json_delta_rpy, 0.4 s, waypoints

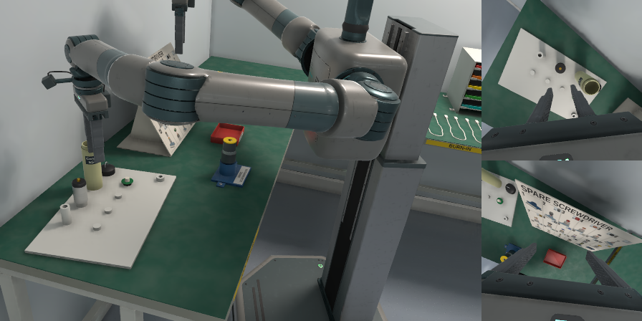R 507 -362 326, 0 0 -100, 0 -100 0, 128. L 694 93 157, -1 0 -100, 47 -88 0, 46. Camera 440 1066 701, -10 -87 -49, -99 7 8

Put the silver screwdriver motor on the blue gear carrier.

{"right": {"position": {"x": -0.1, "y": 0.7, "z": 0.3}}, "left": {"position": {"x": 45.1, "y": 20.8, "z": -42.2}, "rotation": {"roll": 0.2, "pitch": -0.6, "yaw": 0.0}}}
